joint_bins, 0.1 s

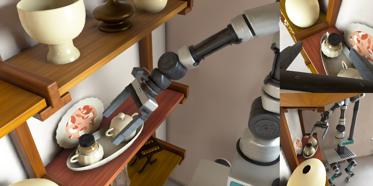R joints -5 -6 19 128 63 20 106, 450 289 1219, 54 55 -64, 72 -69 0, 128. Torso joints 257. Camera 12 817 1826, 42 -70 -58, -87 -48 -6

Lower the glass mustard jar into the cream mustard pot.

128 127 128 129 128 128 128 255 128
